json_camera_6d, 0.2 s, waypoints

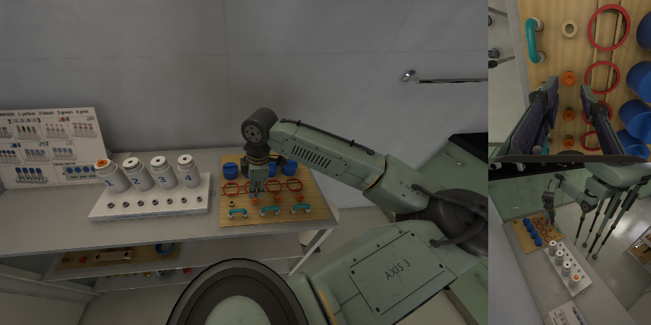R 37 90 551, 0 71 71, -9 -70 71, 30. Base. Head -5 45. Camera 549, 0 -71 -71
{"arm": {"position": [0.037, 0.090, 0.551], "rotation": [-0.996, 0.062, -0.063, -0.088, -0.703, 0.705], "gripper": 0.030}, "base": [0.000, 0.000, 0.000], "head": [-0.087, 0.784]}

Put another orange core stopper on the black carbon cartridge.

{"arm": {"position": [0.037, 0.115, 0.576], "rotation": [-0.996, 0.066, -0.064, -0.092, -0.703, 0.705], "gripper": 0.030}, "base": [0.000, 0.000, 0.000], "head": [-0.086, 0.784]}
